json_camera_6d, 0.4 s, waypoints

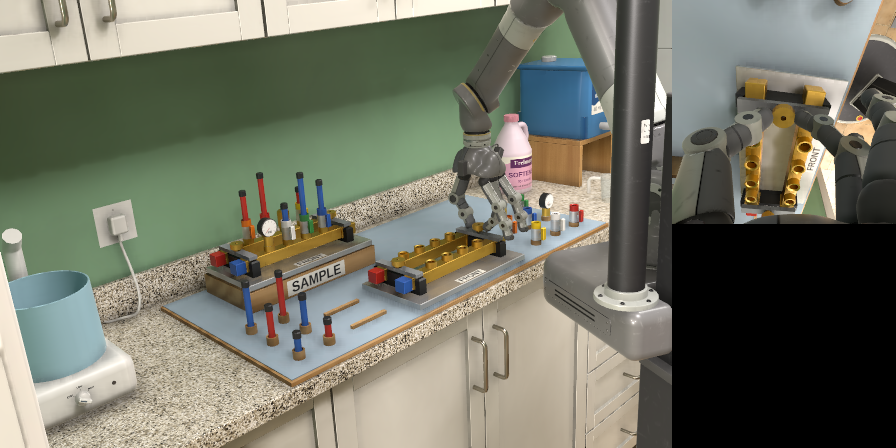R 324 -8 1610, 9 95 31, 71 16 -69, 23, tips 0 -25 175, 30 94 176, 0 22 177, -30 94 177. Camera 1502, -9 -95 -31
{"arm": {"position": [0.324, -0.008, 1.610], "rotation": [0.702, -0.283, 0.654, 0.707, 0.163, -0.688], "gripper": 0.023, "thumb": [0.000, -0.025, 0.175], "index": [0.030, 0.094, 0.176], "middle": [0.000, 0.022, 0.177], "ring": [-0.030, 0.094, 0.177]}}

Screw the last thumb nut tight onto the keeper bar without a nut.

{"arm": {"position": [0.323, -0.008, 1.610], "rotation": [0.491, -0.316, 0.812, 0.867, 0.083, -0.492], "gripper": 0.028, "thumb": [0.000, -0.027, 0.175], "index": [0.030, 0.095, 0.176], "middle": [0.000, 0.025, 0.177], "ring": [-0.030, 0.094, 0.177]}}
